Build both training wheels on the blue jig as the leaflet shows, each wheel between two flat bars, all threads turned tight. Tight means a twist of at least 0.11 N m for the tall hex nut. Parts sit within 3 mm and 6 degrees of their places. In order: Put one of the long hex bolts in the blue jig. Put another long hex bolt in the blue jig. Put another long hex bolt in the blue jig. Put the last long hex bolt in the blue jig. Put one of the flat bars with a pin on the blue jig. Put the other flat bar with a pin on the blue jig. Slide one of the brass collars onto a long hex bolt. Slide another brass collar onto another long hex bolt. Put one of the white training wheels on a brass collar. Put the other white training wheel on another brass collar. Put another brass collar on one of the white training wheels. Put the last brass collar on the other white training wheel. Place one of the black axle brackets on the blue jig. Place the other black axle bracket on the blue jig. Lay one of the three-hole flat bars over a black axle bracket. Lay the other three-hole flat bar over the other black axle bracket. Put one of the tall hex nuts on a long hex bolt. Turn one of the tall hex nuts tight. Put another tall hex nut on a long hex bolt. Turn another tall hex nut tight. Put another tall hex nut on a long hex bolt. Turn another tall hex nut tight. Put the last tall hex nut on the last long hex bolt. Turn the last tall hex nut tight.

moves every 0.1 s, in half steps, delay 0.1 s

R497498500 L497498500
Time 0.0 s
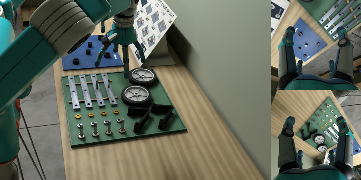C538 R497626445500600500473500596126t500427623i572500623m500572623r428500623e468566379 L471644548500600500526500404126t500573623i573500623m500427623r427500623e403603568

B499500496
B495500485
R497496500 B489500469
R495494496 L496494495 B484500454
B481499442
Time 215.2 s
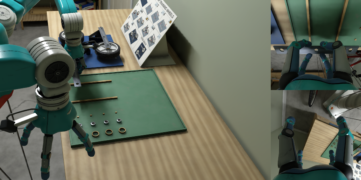C538 R466626357500600500512500599126t500427623i572500623m500572623r428500623e403569322 L449679510500600500587500451035t500524622i524500622m500476622r476500622e411605569

L475486606e390452497
L480490610
L483494610
L481496612501500502500
L480496610
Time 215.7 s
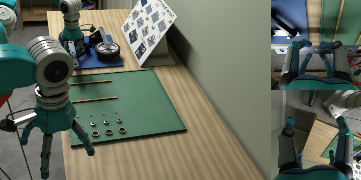C538 R466625357500600500512500599126t500427623i572500623m500572623r428500623e403568322 L443676538501600499587499451035t500524622i524500622m500476622r476500622e384593567

L480496610e459492488
L483496610
L483498608
L483504598
L485512581
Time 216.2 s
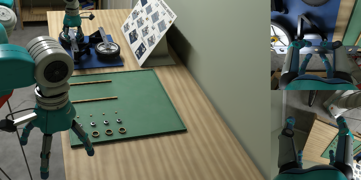C538 R466625357500600500512500599126t500427623i572500623m500572623r428500623e403569322 L439676568500600500587500451035t500524622i524500622m500476622r476500622e374590565

L491522552
L495528524
L498518507
hold
hold
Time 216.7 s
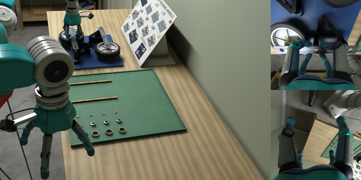C538 R466625357500600500512500599126t500427623i572500623m500572623r428500623e403569322 L437682580500600500587500451035t500524622i524500622m500476622r476500622e376591566

hold
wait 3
L499506498499502498500
L502512499500504497500
L502514499
L499512498500500500500
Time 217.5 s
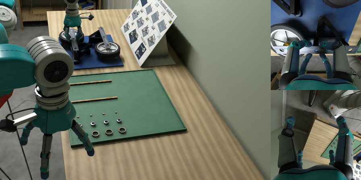C538 R466625357500600500512500599126t500427623i572500623m500572623r428500623e403569322 L437684580501600500586499449035t500524622i524500622m500476622r476500622e377592566

L497510500
L498508501
L498510501i484501493r517501492
L500508500
L500504500
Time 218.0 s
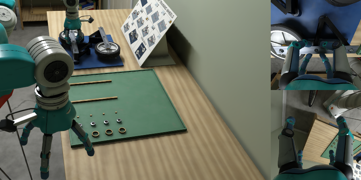C538 R466625357500600500512500599126t500427623i572500623m500572623r428500623e403569322 L437687580501600500586499450035t500524622i524500622m500476622r476500622e378592567

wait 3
Lt500494498i491501497m500509497r509501497
Lt500500499i499500500m500501500r501500500
Lt500502500i501500500m500499500r499500500
Lt500503500i503500500m500498500r498500500
Lt500503500i503500500m500497500r497500500
Lt500503500i503500500m500497500r497500500
Li503500500m500497500r497500500
hold
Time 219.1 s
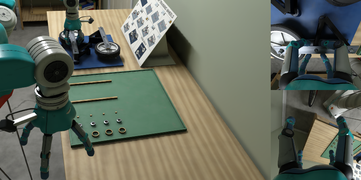C538 R466625357500600500512500599126t500427623i572500623m500572623r428500623e403569322 L437688580501600500586499450044t500529622i528500622m500471622r472500623e379593567

Li501500500
Lt500502500i502500500m500498500r498500500
Lt500502501i502500501
Lt500503501i503500501m500498501r498500501
hold
Lr498500500
Lr499500500
L497488500
L499470498e483500498
L506456488500496500500t500496500i495500500m500506500r505500500
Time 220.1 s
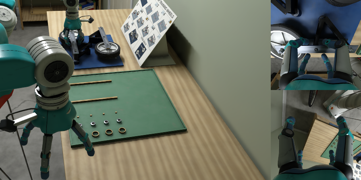C538 R466626357500600500512500599126t500427623i572500623m500572623r428500623e403569322 L437686580501600500586499450051t500532623i532500623m500468623r467500623e378592566

L514450469500488500500
L526456445500480500500t500496500i495500500r505500500
L539466426500472500500t500496500i495500500m500505500r505500500
L547480412500466500500t500496500i496500500r505500500
L548490407499464498500t500500501i499500500m500502499r501500500
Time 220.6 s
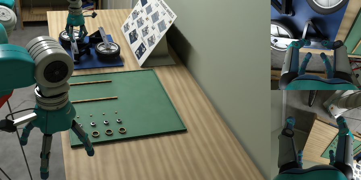C538 R466625357500600500512500599126t500427623i572500623m500572623r428500623e403569322 L444676567501600500594499465040t500527623i526500623m500474623r473500623e377591566

L549496406499464498500t500495499i492500498m500509497r508500498
L548498407498464501500t500498500i499500500m500501500r501500500
L549498406498464501500t500494498i491500497m500508497r509500497
L548498407499464498500t500500501i502500501m500497502r498500501
L548498407499464498500m500497501
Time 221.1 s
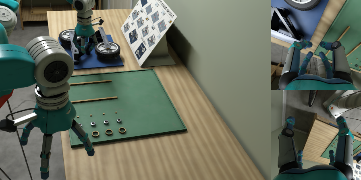C538 R466626357500600500512500599126t500427623i572500623m500572623r428500623e403569322 L457675542501600500600499497028t500522622i520500622m500480622r480500622e392596569

L547498405500462500500t500502501
L548498407500462500500
L549498406499464498500e596542481
L548498407499464498500
L548498407500464500500
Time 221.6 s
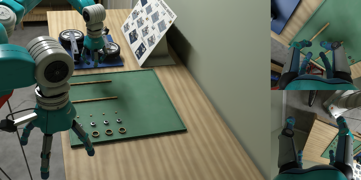C538 R466625357500600500512500599126t500427623i572500623m500572623r428500623e403569322 L470675516501600500595499530034t500524623i523500623m500476623r476500623e416608567

L548500407500464500500
L548498407499464498500
L547500405499464498500
L545502406500464500500
L546508408500464500500
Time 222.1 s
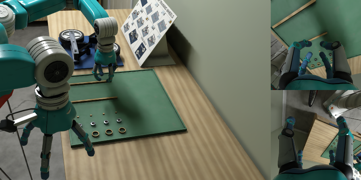C538 R466626357500600500512500599126t500427623i572500623m500572623r428500623e403569322 L483676491501600500580499559034t500524623i524500623m500476623r476500623e441617554

L546512408499464498500
L544520412499466498500e556516421
L540526420499468498500e547520422
L535536429499474498500e537526430
L528548444499478498500
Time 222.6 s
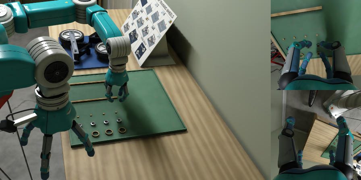C538 R466626356500600500512500599126t500427623i572500623m500572623r428500623e403569322 L495682468501600500558499581034t500524623i524500623m500476623r476500623e458624532

L518552461499484498500
L509548478
L502532493500498500500
hold
L498500501
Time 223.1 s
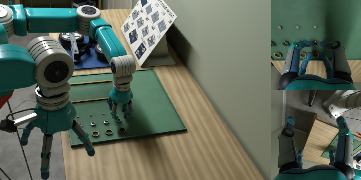C538 R466626357500600500512500599126t500427623i572500623m500572623r428500623e403569322 L499693460501600500550499587034t500524623i524500623m500476623r476500623e462631522

hold
hold
hold
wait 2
L496510501
L494524499
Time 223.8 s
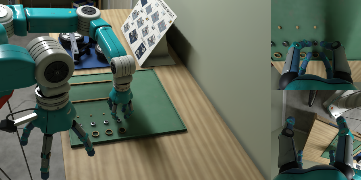C538 R466626357500600500512500599126t500427623i572500623m500572623r428500623e403569322 L499693460501600500550499587034t500524623i524500623m500476623r476500623e462631522

L494530499
L497528500500498500500
L498522501
L498516501
hold
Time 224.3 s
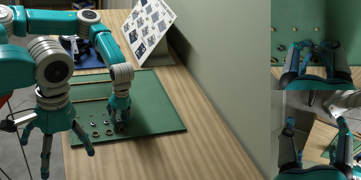C538 R466626357500600500512500599126t500427623i572500623m500572623r428500623e403569322 L499701460501600500549499587034t500524623i524500623m500476623r476500623e462635522

L497502500
Lt500496500i496500500m500504500r504500500
Lt500495500i495500500m500505500r505500500
Lt500495500
Lt500495500i495500500m500505500r505500500
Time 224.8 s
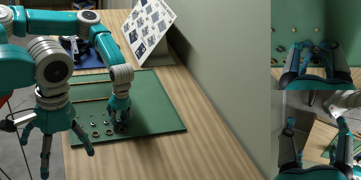C538 R466626357500600500512500599126t500427623i572500623m500572623r428500623e403569322 L499701460501600500549500587027t500520623i521500623m500479623r479500623e462635522

Lt500495500i495500500m500505500r505500500
Lt500495500i495500500m500505500r505500500
Lt500495500i495500500m500505500r505500500
Lt500495500i495500500m500505500r505500500
Lt500500499i495500500m500501500r501500500
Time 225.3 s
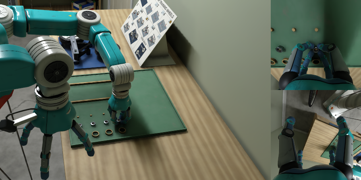C538 R466626357500600500512500599126t500427623i572500623m500572623r428500623e403569322 L499701460501600500549500587016t500514624i515500623m500485623r484500623e462635522

Lt500498499i499500499m500502499r502500499
Lt500494497i493500496m500508496r508500496
Lt500490495i489500493m500513493r514500493
Lt500488494i485500492m500516492r516500492
Li486500493
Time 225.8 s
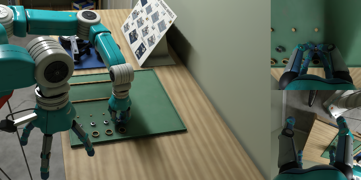C538 R466626357500600500512500599126t500427623i572500623m500572623r428500623e403569322 L499701460501600500549499587013t500513623i513500622m500486623r486500623e462635522

Lt500490495
hold
hold
L498490501
L498474501
L498454501
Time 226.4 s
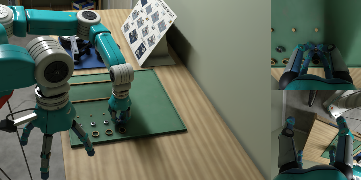C538 R466626357500600500512500599126t500427623i572500623m500572623r428500623e403569322 L499701460501600500549499587013t500513623i513500622m500486623r486500623e462635522

L497440500
L498432501
L497430510500496500500
L492438533500486500500
L489448558500476500500
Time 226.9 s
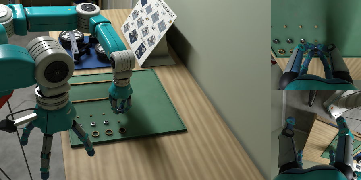C538 R466626357500600500512500599126t500427623i572500623m500572623r428500623e403569322 L498686461501600500548499587013t500513623i513500622m500486623r486500623e462628524

L484462582500466500500
L482470596500460500500
L481478604501456502500
L481484604500456503500
L481488604500456500500
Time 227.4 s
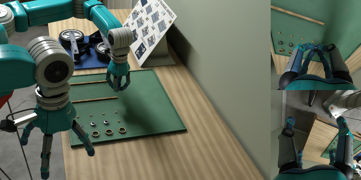C538 R466626357500600500512500599126t500427623i572500623m500572623r428500623e403569322 L495677483501600500519499598013t500513623i513500622m500486623r486500623e452621541

L481492604500456500500
L481492604500456500500
L482494603500456500500
L481496604500456500500
L481496604500456500500e434470539
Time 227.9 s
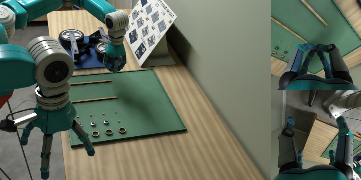C538 R466626357500600500512500599126t500427623i572500623m500572623r428500623e403569322 L490675511501600500477500597013t500513623i513500622m500486623r486500623e435616558

L481496604500456500500
L481496604500456500500
L481498604500456500500
L482498606500454500500
L480498607501454502500
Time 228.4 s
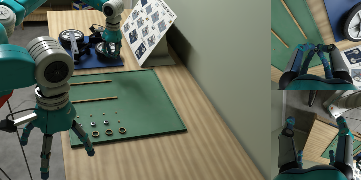C538 R466626357500600500512500599126t500427623i572500623m500572623r428500623e403569322 L486675539501600500440501580013t500513623i513500622m500486623r486500623e419610567

L481496604502456499500
L481496604502456499500
L481498602500458500500
L485504586500464500500
L486512568500470500500
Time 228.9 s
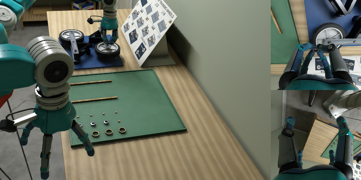C538 R466625357500600500512500599126t500427623i572500623m500572623r428500623e403569322 L481675567501600500413501549013t500513623i513500622m500486623r486500623e410606569

L491520542500482500500
L497524520502492499500
L498516504
hold
L497498500
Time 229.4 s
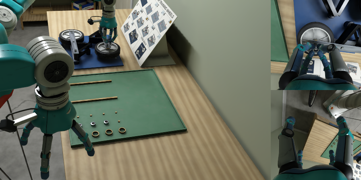C538 R466626357500600500512500599126t500427623i572500623m500572623r428500623e403569322 L479680577501600500407501536013t500513623i513500622m500486623r486500623e409607569

hold
hold
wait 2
L500502500500496500500
L502506499500494500500
L499508498
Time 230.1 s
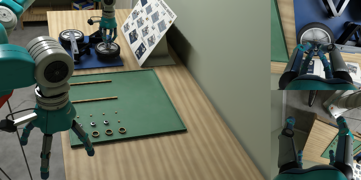C538 R466625357500600500512500599126t500427623i572500623m500572623r428500623e403569322 L479681577501600500406501535013t500513623i513500622m500486623r486500623e409607570

L499508498500498500500
L500506500
L500506500
hold
hold
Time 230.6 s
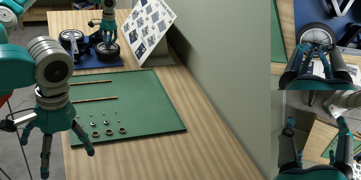C538 R466626357500600500512500599126t500427623i572500623m500572623r428500623e403569322 L480683577501600500405500533013t500513623i513500622m500486623r486500623e410608570

L498498501
hold
hold
Li487501493m499515492r515501492
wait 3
L498498501500528500500
L500498500500560500500
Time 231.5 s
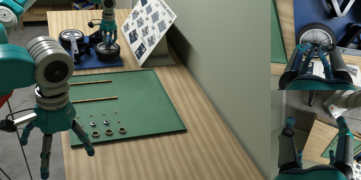C538 R466626357500600500512500599126t500427623i572500623m500572623r428500623e403569322 L479684577501600500405500533013t500513623i513500623m500486623r486500623e410608570

L500498500500588500500i487501493m499515492r515501492
L500498500500604500500i487501493m499515492r515501492
L500498500500614500500i487501493m499515492r515501492
L500498500500616500500i487501493m499515492r515501492
L502498499501616502500i487501493m499515492r515501492
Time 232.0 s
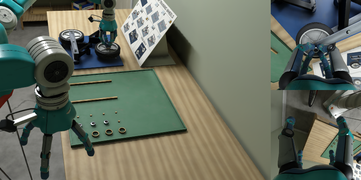C538 R466625357500600500512500599126t500427623i572500623m500572623r428500623e403569322 L479684577501600500457500591013t500513623i513500623m500486623r486500623e410608570

L500498497501616502500i487501493m499515492r515501492
L499498498500616500500i487501493m499515492r514501492
L499498498500614500500i487501493m499515492r514501493
L499498498500616500500i487501493m499515492r514501493
L499498498500616500500i487501493m499515492r514501493
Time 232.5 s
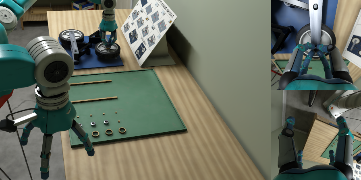C538 R466625357500600500512500599126t500427623i572500623m500572623r428500623e403569322 L480684576501600500558499581013t500513623i513500623m500486623r486500623e410609570

L499498498500616500500i487501493m499515492r514501493
L499498498500616500500i487501493m499515492r515501493
L497498500500616500500i487501493m499515492r514501493
L497498500500616500500i487501493m499515492r514501492
L497498500501616502500i487501493m499515492r514501492
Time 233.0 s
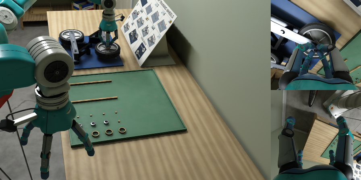C538 R466625357500600500512500599126t500427623i572500623m500572623r428500623e403569322 L480684576501600500599499488013t500513623i513500623m500486623r486500623e410609570

L497498500501616502500i487501493m499515492r514501492
L497498500500616500500i487501493m499515492r514501493e502494499
L496498501500616500500i487501493m499515492r514501493
L498498501500616500500i487501493m499515492r514501493
L497498502501614502500i487501493m499515492r514501492
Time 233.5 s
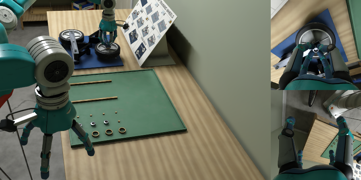C538 R466625357500600500512500599126t500427623i572500623m500572623r428500623e403568322 L479684576501600500537500407013t500513623i513500623m500486623r486500623e410608570

L498498501501616502500i487501493m499515492r515501492
L498498501500616500500i487501493m499515492r515501492
L498498501500616500500i487501493m499515492r514501493
L497498502500614500500i487501493m499515492r514501493
L498498501501596502500i487501493m499515492r514501493
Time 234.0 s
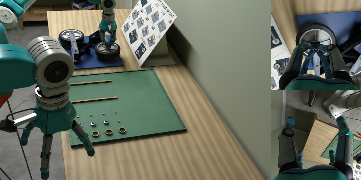C538 R466626357500600500512500599126t500427623i572500623m500572623r428500623e403568322 L479684576501600500437501422013t500513623i513500623m500486623r486500623e410609570

L500498503501574502500t500492496i490501495m499512494r511501494
L500498503500542500500t500497499i496500498m500504498r504500498
L498498501t500501500i501500500m500499500r499500500
L498498501500502500500t500502500i502500500m500498500r498500500
Lt500503500i503500500m500497500r497500500
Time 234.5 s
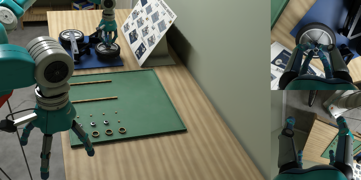C538 R466626357500600500512500599126t500427623i572500623m500572623r428500623e403568322 L479684577501600500405501467015t500513623i514500623m500485623r485500623e410609570

Lt500504500i504500500m500496500r496500500
Lt500509500i509500500m500492500r492500500
Lt500507500m500494500
Li506500500m500495500r495500500
Li502500500
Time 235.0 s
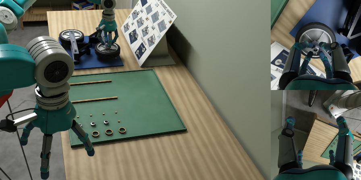C538 R466625357500600500512500599126t500427623i572500623m500572623r428500623e403568322 L479684577501600500405501467030t500522623i521500623m500479623r479500623e410609570

hold
hold
L499498498500474500500
L499498498500446500500
L500498500500420500500
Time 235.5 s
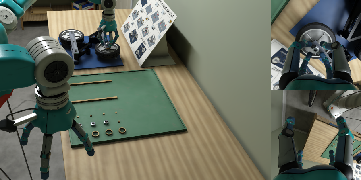C538 R466625357500600500512500599126t500427623i572500623m500572623r428500623e403568322 L479684576501600500410501455033t500523623i523500623m500476623r477500623e410609570

L498498501500404500500
L498498501499398498500
L499496498499394498500
L499496498500394500500
L499498498500394500500
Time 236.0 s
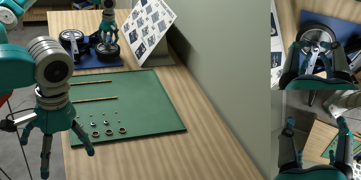C538 R466625357500600500512500599126t500427623i572500623m500572623r428500623e403568322 L479684576500600500479500402033t500523623i523500623m500476623r477500623e410609570

L500498500500394500500
L498498501500394500500
L498498501500394500500
L499498498500394500500
L499496498500396500500
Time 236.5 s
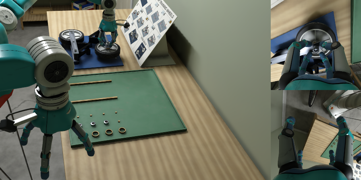C538 R466625357500600500512500599126t500427623i572500623m500572623r428500623e403568322 L479684576500600500569500428033t500523623i523500623m500476623r477500623e410609570

L499498498500398500500e500494497
L500498500500412500500
L500496500500432500500
L498498501500460500500
hold
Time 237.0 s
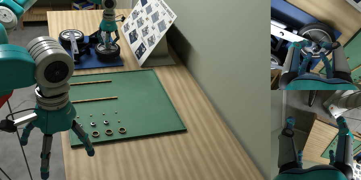C538 R466626357500600500512500599126t500427623i572500623m500572623r428500623e403569322 L480684576500600499600500497033t500523623i523500623m500476623r477500623e411609570

hold
hold
hold
L497496500500474500500
L497496502501446502500
L497496502501420502500
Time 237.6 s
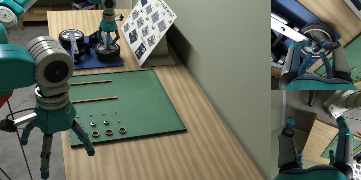C538 R466625357500600500512500599126t500427623i572500623m500572623r428500623e403569322 L479684576500600499599500513033t500523623i523500623m500476623r477500623e411609570

L498498501500404500500
L500498500502396499500
L500498500502394499500
L497498500500396500500
L497498500500394500500
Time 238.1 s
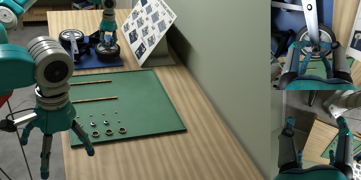C538 R466626357500600500512500599126t500427623i572500623m500572623r428500623e403569322 L479684576500600500552500586033t500523623i523500623m500476623r477500623e411609570

L498496501500394500500
L498496501500394500500
L498498501500394500500
L500498500500394500500t500495500i496500500m500504500r504500500
L500498500500396500500m500505500r505500500
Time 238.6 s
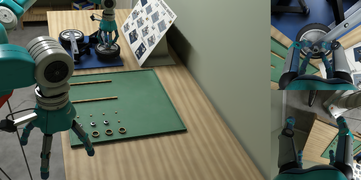C538 R466626357500600500512500599126t500427623i572500623m500572623r428500623e403569322 L479684577500600500458500591033t500523623i523500623m500476623r477500623e410609570

L498498501500398500500t500494500i496500500m500505500r505500500
L497498500500412500500t500494500i495500500m500505500r505500500
L499496498500432500500t500495500m500505500r505500500
L500496500500460500500t500494500i495500500m500505500r505500500
L498498501500490500500t500494500i495500500m500505500r505500500
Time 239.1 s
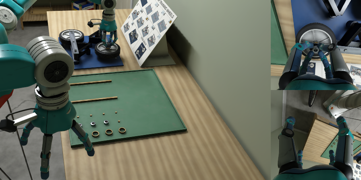C538 R466625357500600500512500599126t500427623i572500623m500572623r428500623e403569322 L479684576500600499406500535018t500514623i517500623m500483623r483500623e410609570

L498498501500526500500t500499500i495500500m500505500r506500500
L500498500500558500500t500498499i499500499m500502499r502500499
L500500500500586500500t500494497i493500497m500508496r507500496
L499500498500606500500t500489494i488500493m500513492r513500492
L499498498500614500500t500488493i484500491m500516491r516500491
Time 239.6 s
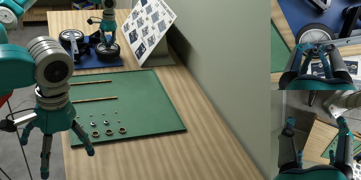C538 R466626357500600500512500599126t500427623i572500623m500572623r428500623e403569322 L479684577500600500432500573013t500512624i515500623m500486623r486500623e410609570

L500498500500616500500i485500492r515500492
L500496500500616500500e503494498
L497496500500616500500t500490495
L499496498499616498500
L497498500498616501500
